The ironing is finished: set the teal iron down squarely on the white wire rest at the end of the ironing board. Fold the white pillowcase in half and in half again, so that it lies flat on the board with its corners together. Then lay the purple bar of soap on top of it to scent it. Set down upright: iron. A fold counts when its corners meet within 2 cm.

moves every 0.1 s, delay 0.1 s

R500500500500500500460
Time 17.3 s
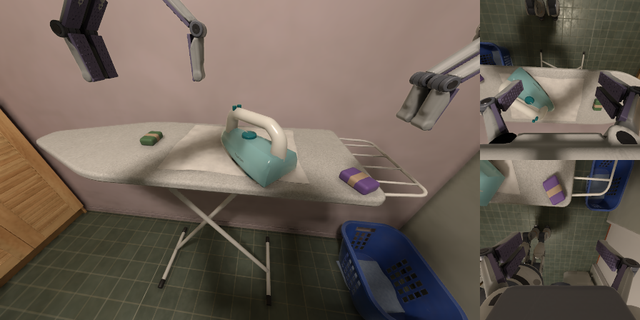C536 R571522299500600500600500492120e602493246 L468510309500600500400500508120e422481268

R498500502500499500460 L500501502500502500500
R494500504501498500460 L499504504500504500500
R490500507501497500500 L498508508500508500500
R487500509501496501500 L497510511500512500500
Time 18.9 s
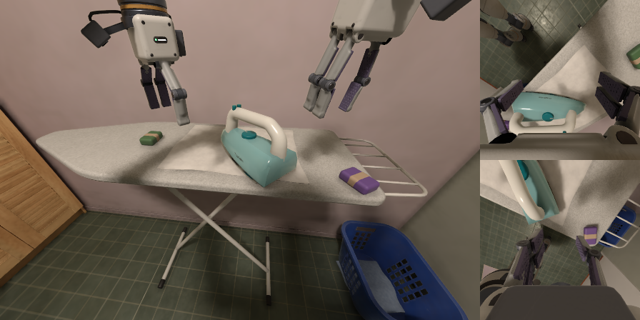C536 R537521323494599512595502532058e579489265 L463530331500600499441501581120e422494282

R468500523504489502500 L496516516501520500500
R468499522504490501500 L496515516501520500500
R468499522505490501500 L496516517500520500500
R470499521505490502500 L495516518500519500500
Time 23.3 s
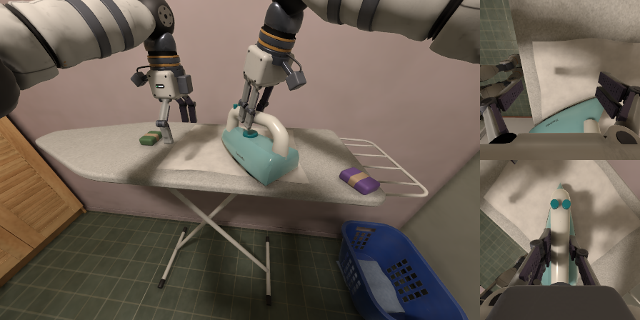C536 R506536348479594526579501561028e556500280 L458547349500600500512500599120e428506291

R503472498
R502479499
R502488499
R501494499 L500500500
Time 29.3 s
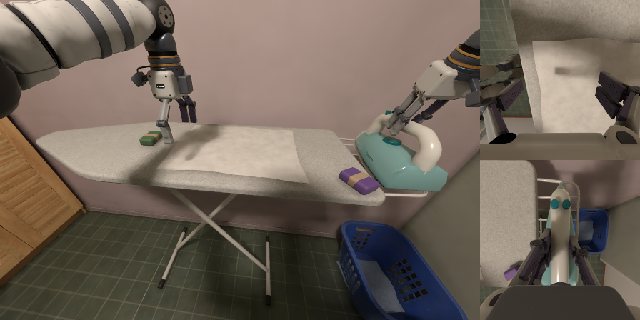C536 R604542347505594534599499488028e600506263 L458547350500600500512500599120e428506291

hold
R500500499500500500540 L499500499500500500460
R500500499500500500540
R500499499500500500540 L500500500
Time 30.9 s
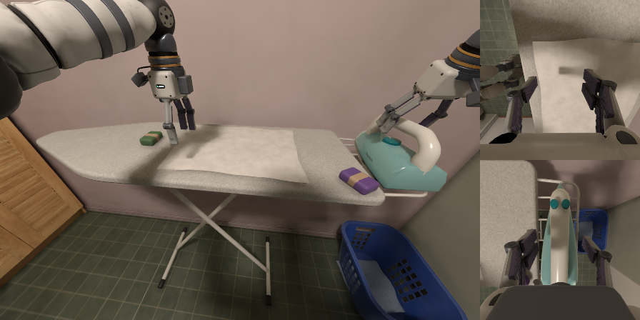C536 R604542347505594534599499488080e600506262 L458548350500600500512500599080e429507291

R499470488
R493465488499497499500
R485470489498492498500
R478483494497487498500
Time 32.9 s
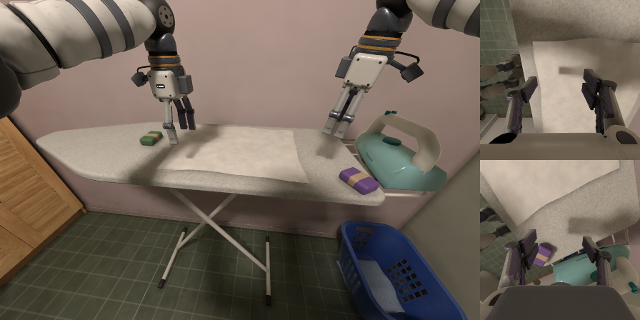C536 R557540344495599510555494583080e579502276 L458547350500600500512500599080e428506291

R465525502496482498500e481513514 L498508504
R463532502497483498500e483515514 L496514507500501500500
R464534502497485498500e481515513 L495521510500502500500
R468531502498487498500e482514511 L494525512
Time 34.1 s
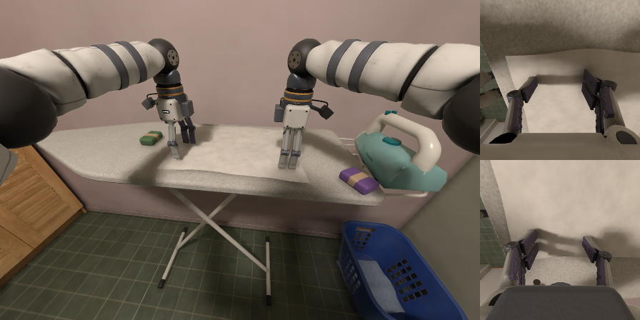C536 R531564346499600500516500599080e562513286 L454563357500600500515500599080e430515295

R500500500
R500502500 L500502500
R500505500499499500500 L500505500
R500505500 L499505500
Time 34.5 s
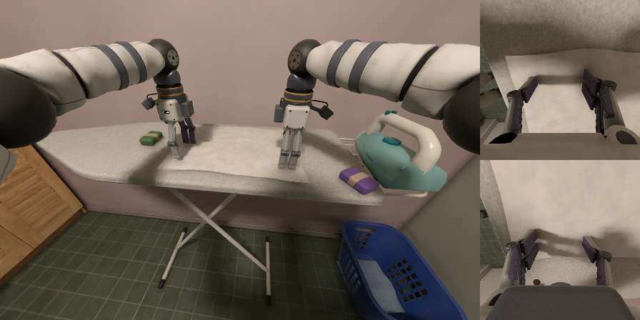C536 R531564346499600500515500599080e562513286 L454564357500600500515500599080e430515295

R500504500 L499504500
R500503500 L500502500
R500503499 L501503499500501500500
R499503495 L500503495
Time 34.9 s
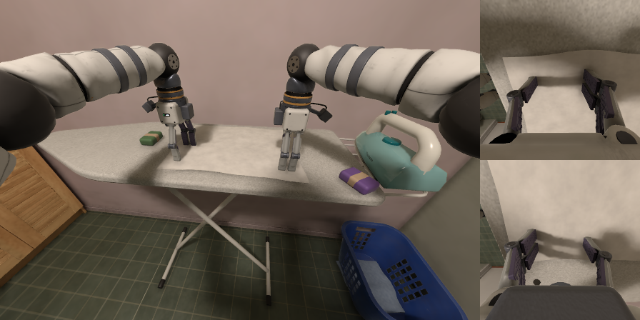C536 R531566346499600499515501599080e562514286 L454565357500600500515500599080e429516295

R498503489 L498503489
R497502482500500500497 L497502483
R497502478499500500508 L497502480
R497502477 L496502478
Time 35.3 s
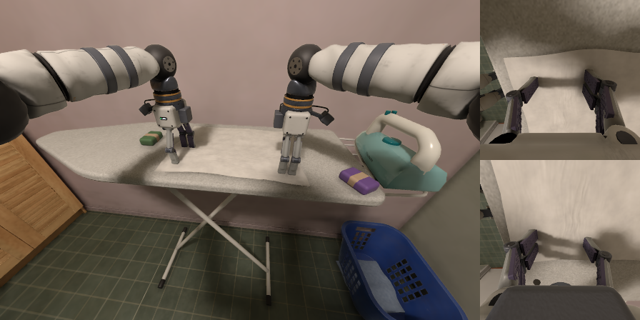C536 R530566341500600501515499599080e566512285 L454566352500600501516499599080e423514293

R497502478 L496502478
R498502481 L497502481
R498502485499500500490 L498502486
R499502491499500500510 L498502492
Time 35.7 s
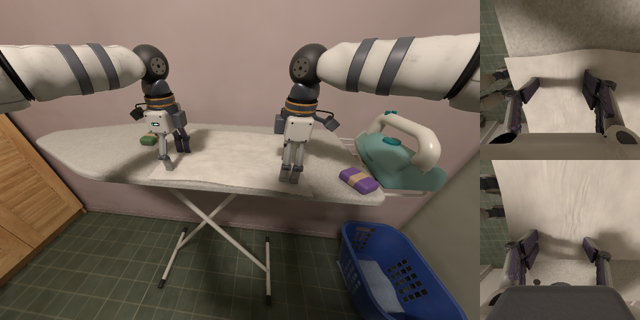C536 R529566333500600501515499599079e573508282 L453566345500600501516499599080e414512289

L499502496
hold
R500503500499500500507
R500502500499500500495
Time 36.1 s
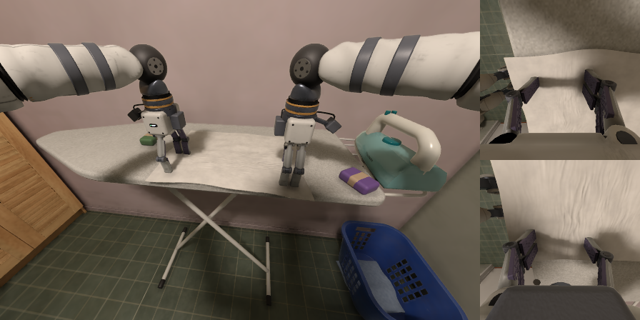C536 R529566332500600500515500599090e574508281 L452566343500600501516499599080e412511288

R500500500500500500490
hold
hold
hold
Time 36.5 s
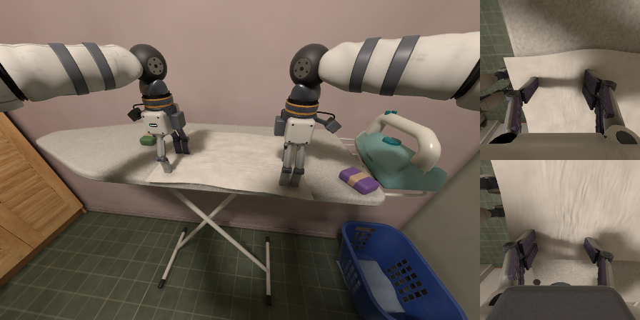C536 R529566332499600500515500599080e574508281 L452566343500600501516499599080e413511288

R500502501500500500497
hold
hold
R500496502500500499540 L500496501499500500539
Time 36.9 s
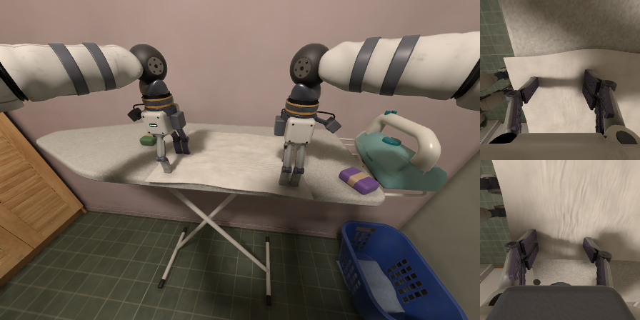C536 R529566332499600500515500599079e574508281 L452566343500600501516499599080e413511288

R501492505 L500491505499499500500
R502492516500501499500 L501491517
R503498527 L503498528
R503506532 L503506534
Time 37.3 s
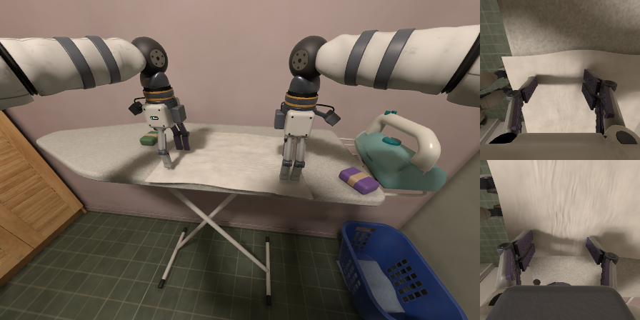C536 R529563336500600500516500599103e571507282 L452563348501600500515500599086e416511290

R503511530 L503511533500500501500
R502513520 L502513522
R501513510 L501513510
R500508503 L500508504
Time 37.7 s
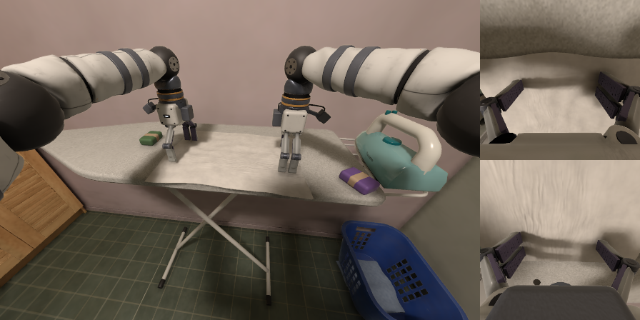C536 R530567346500600499516501599120e561513286 L453567358500600498515502599120e431516295

R500503501
hold
hold
hold
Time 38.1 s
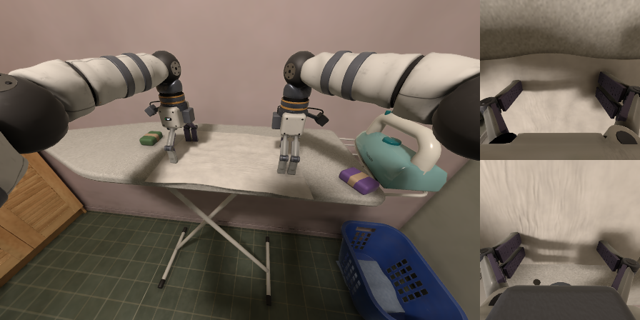C536 R530569347501600500516500599120e561514287 L454569359500600499515501599120e431517296

R500502500 L500502500
R500504500 L501504501
R499505500500499501500 L501506502501500500500
R499506500
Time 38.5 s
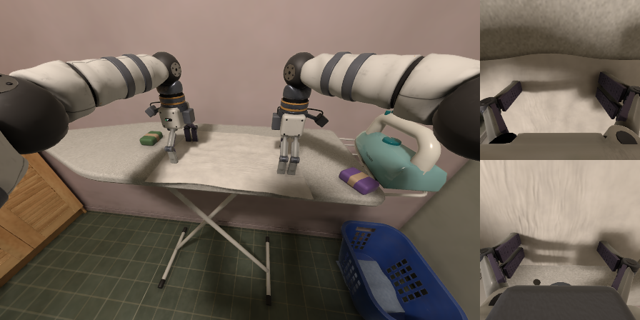C536 R530569347500600500516500599120e561514287 L454569359500600500515500599120e431518296

L500505501
hold
hold
R500505500500500500490 L501505502500500500490
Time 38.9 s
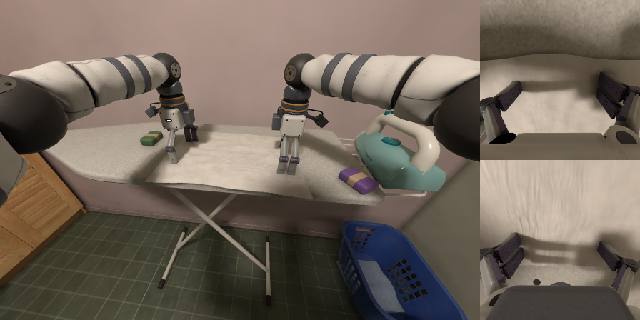C536 R530569347500600500515500599120e561515287 L454569359500600500515500599120e431518296

R500504500500500500490 L501504502500500500490
R500504501500500500490 L501503502500501500490
R500503501
hold
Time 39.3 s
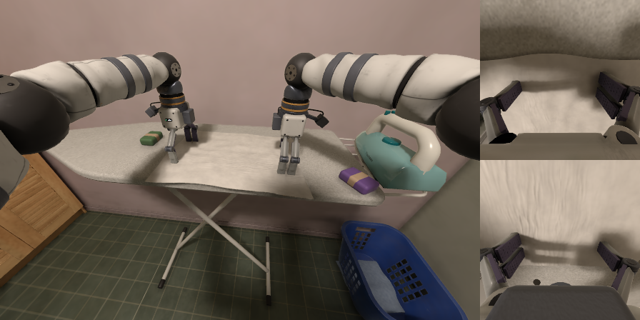C536 R530569347499600500515500599120e562514287 L454569359500600500515500599120e431518296

R500503501500500499490 L500504501500500500490
R500506502500500499490 L500505502500500500490
R500505502500500500490 L500505502500500500490
R500506503500500500490 L500506503500500500490
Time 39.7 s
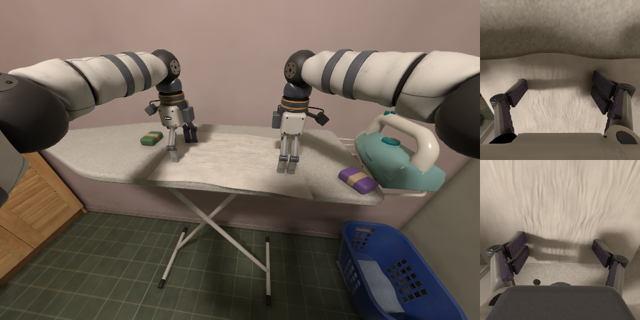C536 R530568347500600500515500599105e561514287 L454568359501600500515500599104e432517297

R500506503500500500490 L500506503500500501490
R500506503500499500490 L500506503500500501490
R500505502500499500490 L500505503500500500490
R500505502500500499490 L500506503500500500490
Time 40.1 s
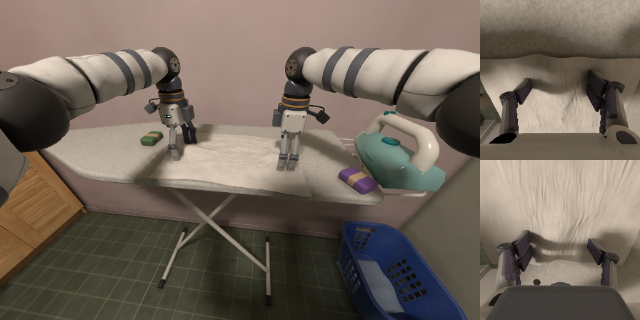C536 R530567347499600500515500599092e561514287 L454566360500600500515500599090e432517297

R500505502500500499490 L500505503500500500490
R500505503500500500490 L500505502500500501490
R500505503500500500490 L500505503500500501490
R500505502500500500490 L500505503500500500490
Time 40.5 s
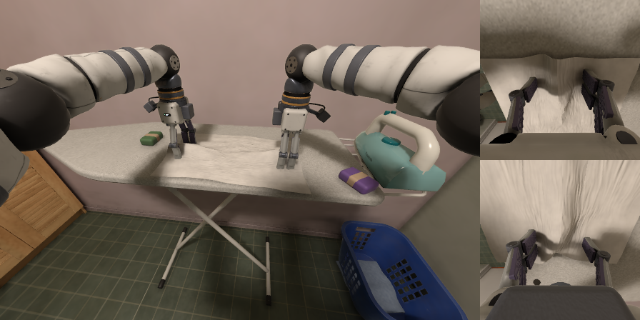C536 R530566347499600500515500599076e561513287 L454565359500600500515500599074e432516296

R500504502500500500490 L500505502500500500490
R500505502500500499490 L500505502500500500490
R500504502500500499490 L500504502500500500490
R500504502500500500490 L499505502500500500490
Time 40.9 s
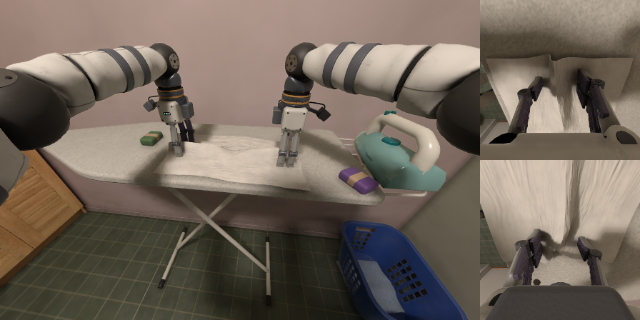C536 R530565346500600500515500599059e560513287 L454565359501600500515500599057e433516296

R501504502500500500490 L500504502500500501490
R501505502500500500490 L500504502500500501490
R500504502500500500490 L500504502500501500490
R500504501500500500490 L500504501500501500490
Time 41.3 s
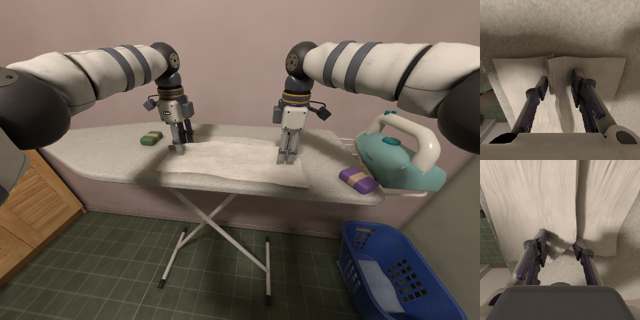C536 R530565347500600500515500599041e560513286 L454565359500600500515500599038e433516296

R500504501500500500490
R500505501500500500494 L500504501500500500497
R500504501
hold
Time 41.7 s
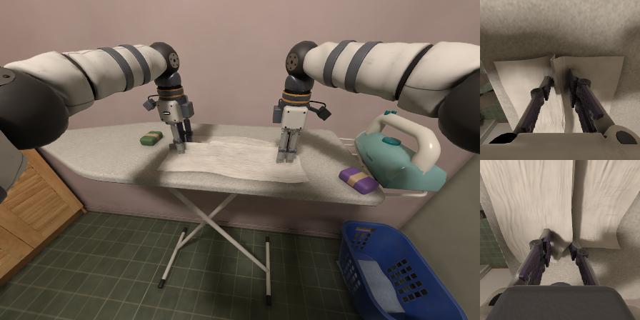C536 R530564347500600501516500599030e560512286 L454565359500600500515500599029e433516296

hold
hold
hold
hold
